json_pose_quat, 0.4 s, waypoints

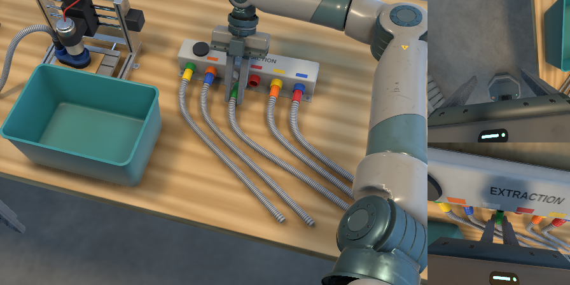R 445 -588 30, -5 51 -86, -100 -9 0, 19. L 634 -2 271, 0 0 -100, 0 -100 0, 128. Camera 181 61 1031, 23 -44 -87, -93 -36 -6
{"right": {"position": [0.445, -0.588, 0.030], "rotation": [0.176, -0.711, 0.651, 0.196], "gripper": 0.019}, "left": {"position": [0.634, -0.002, 0.271], "rotation": [0.001, -1.000, -0.001, 0.001], "gripper": 0.128}}

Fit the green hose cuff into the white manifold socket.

{"right": {"position": [0.464, -0.586, 0.031], "rotation": [0.176, -0.712, 0.652, 0.193], "gripper": 0.000}, "left": {"position": [0.634, -0.001, 0.271], "rotation": [0.000, -1.000, -0.001, 0.001]}}
